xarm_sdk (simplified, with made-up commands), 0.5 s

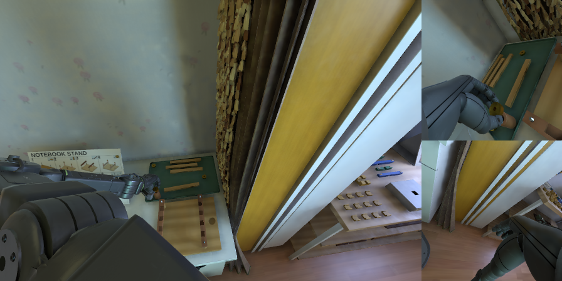R 222 -260 734, -9 -3 -100, 95 29 -10, 81, tips 13 -10 103, 18 89 104, 3 90 105, -11 90 102, -24 88 86. L 291 490 886, 0 0 -100, -95 -32 0, 16, tips 12 -23 104, 20 -52 105, 5 -51 105, -8 -36 47, -18 -35 42. Base. Head 35 45. Camera 117 49 1596, 58 41 -70, 58 -81 0
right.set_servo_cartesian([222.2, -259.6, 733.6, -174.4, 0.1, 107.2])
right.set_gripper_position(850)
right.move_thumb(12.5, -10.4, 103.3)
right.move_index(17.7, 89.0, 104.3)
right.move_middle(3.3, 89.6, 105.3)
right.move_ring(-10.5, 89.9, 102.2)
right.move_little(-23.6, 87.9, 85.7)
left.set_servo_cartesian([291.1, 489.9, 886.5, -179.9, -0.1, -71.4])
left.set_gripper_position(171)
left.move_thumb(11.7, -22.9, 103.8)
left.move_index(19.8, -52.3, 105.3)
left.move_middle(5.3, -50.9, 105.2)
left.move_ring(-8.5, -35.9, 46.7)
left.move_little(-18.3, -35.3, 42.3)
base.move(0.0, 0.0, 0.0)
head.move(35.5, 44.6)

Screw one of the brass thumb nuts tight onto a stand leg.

right.set_servo_cartesian([222.2, -259.6, 733.7, -174.4, 0.1, 107.2])
left.set_servo_cartesian([177.1, 366.4, 867.4, -179.6, -0.2, -75.3])
left.set_gripper_position(12)
left.move_thumb(14.4, -38.0, 99.8)
left.move_index(18.2, -42.2, 102.1)
left.move_middle(5.4, -45.7, 103.0)
left.move_ring(-9.0, -35.3, 47.2)
left.move_little(-17.9, -34.9, 42.6)
base.move(0.0, -0.1, 0.0)
head.move(35.3, 44.6)
